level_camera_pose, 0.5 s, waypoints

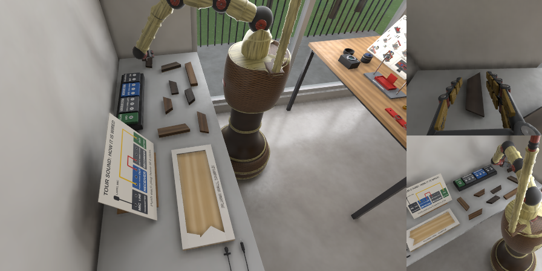R -416 883 1506, -7 55 83, 99 -8 14, 64. Base. Camera 960, 0 77 64, 100 0 0
R396721626493555583599492514064 B500500500

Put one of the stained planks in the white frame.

R396723627492555583599493514064
